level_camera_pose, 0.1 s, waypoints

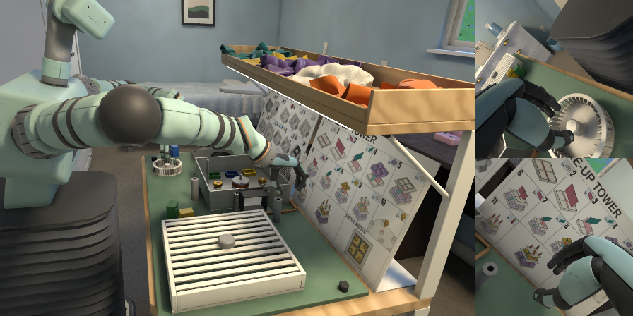R 144 375 750, 23 97 6, 93 -24 27, 33, tips 13 17 104, 17 62 105, 4 62 105. L -234 449 1123, 1 100 1, -1 -1 100, 31, tips 13 -18 104, 17 -61 105, 3 -61 105. Base. Camera 521, 2 37 93, 100 -4 0
R536594437523597506593476527033t500500500i500500500m500500500 L441612531501600501499499600031t500500500i500500500m500500500 B500500500

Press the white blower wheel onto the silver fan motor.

R536594437523597506593476528033 L442621531501600501499499600032
